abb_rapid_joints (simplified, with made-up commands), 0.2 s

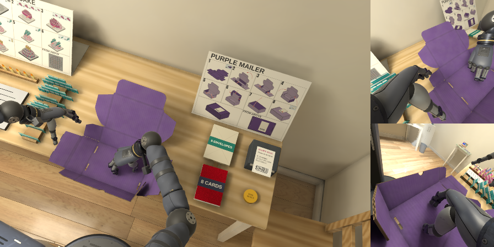R joints 45 16 -59 67 84 -82 -73, 467 -28 18, -14 -4 -99, -38 93 2, 54, tips 15 12 124, 24 81 125, 6 80 125, -10 40 67, -21 39 60. L joints 91 62 -119 105 88 -24 33, 505 212 137, -19 -38 -90, -96 28 8, 96, tips 15 12 123, 21 -106 124, 4 -104 125, -12 -106 122, -28 -103 103. Torso joints 784. Base. Camera 130 -278 1265, 44 6 -89, 31 -95 9
T_ROB_R: MoveAbsJ [45.1,16.2,-58.7,67.2,83.9,-81.6,-73.4], v10, fine, tool0;
T_ROB_R: g_MoveTo 54.1;
T_ROB_R: Set_thumb [14.9,11.8,124.1];
T_ROB_R: Set_index [23.5,81.4,125.4];
T_ROB_R: Set_middle [6.3,80.4,124.6];
T_ROB_R: Set_ring [-10.0,40.1,66.6];
T_ROB_R: Set_little [-21.4,39.0,60.1];
T_ROB_L: MoveAbsJ [91.4,62.3,-119.2,105.4,88.4,-23.7,33.4], v10, fine, tool0;
T_ROB_L: g_MoveTo 96.0;
T_ROB_L: Set_thumb [14.6,12.4,122.9];
T_ROB_L: Set_index [20.8,-105.9,124.1];
T_ROB_L: Set_middle [4.2,-104.5,125.4];
T_ROB_L: Set_ring [-12.4,-106.1,121.7];
T_ROB_L: Set_little [-28.1,-103.4,102.8];
Set_torso [783.6];
Set_base [0.0,0.0,0.0];

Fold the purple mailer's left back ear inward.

T_ROB_R: MoveAbsJ [45.0,15.5,-59.3,65.4,83.1,-81.2,-73.6], v40, fine, tool0;
T_ROB_R: g_MoveTo 57.4;
T_ROB_R: Set_thumb [14.5,12.0,124.3];
T_ROB_R: Set_middle [4.4,87.4,127.6];
T_ROB_R: Set_ring [-10.1,40.1,66.6];
T_ROB_R: Set_little [-21.1,39.1,60.2];
T_ROB_L: MoveAbsJ [91.2,62.0,-119.1,104.9,89.4,-23.8,32.5], v10, fine, tool0;
T_ROB_L: g_MoveTo 78.7;
T_ROB_L: Set_thumb [14.7,12.4,123.0];
T_ROB_L: Set_index [16.1,-106.0,124.0];
T_ROB_L: Set_middle [4.7,-53.9,98.8];
T_ROB_L: Set_ring [-11.4,-52.7,102.3];
T_ROB_L: Set_little [-24.0,-65.1,104.5];
